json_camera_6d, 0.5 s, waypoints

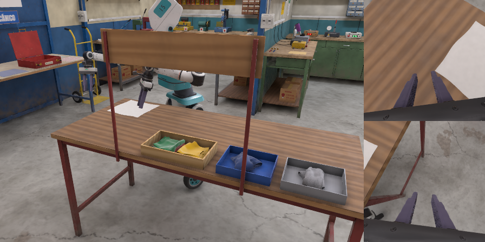R -719 -242 2191, -2 100 9, -98 -4 17, 39. L -269 -102 1844, -29 92 27, -34 -36 87, 38. Base. Camera 1523, 0 -92 -39
{"right": {"position": [-0.719, -0.242, 2.191], "rotation": [-0.171, 0.085, -0.982, -0.985, -0.040, 0.168], "gripper": 0.039}, "left": {"position": [-0.269, -0.102, 1.844], "rotation": [-0.896, -0.157, -0.415, -0.339, -0.363, 0.868], "gripper": 0.038}, "base": [0.000, 0.000, 0.000]}

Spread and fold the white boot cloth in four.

{"right": {"position": [-0.735, -0.236, 2.189], "rotation": [-0.171, 0.083, -0.982, -0.985, -0.044, 0.167], "gripper": 0.039}, "left": {"position": [-0.301, -0.105, 1.888], "rotation": [-0.910, -0.167, -0.378, -0.288, -0.401, 0.870], "gripper": 0.038}, "base": [0.000, 0.000, 0.000]}
